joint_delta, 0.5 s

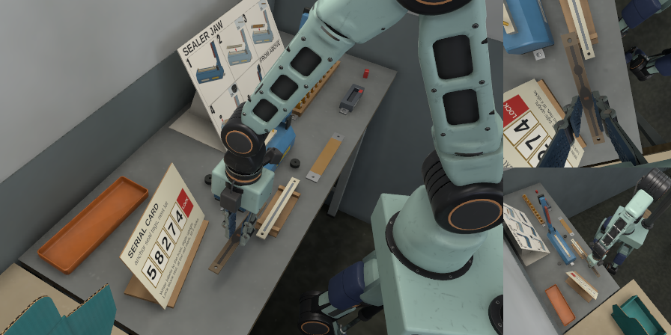R joints -1 22 -12 134 9 25 97, 363 -61 100, 0 -1 -100, -91 42 0, 21. Torso joints 386. Base. Camera 359 462 841, -1 -69 -72, -99 -7 8

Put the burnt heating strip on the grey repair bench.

R426591558496520410608490 B500500500
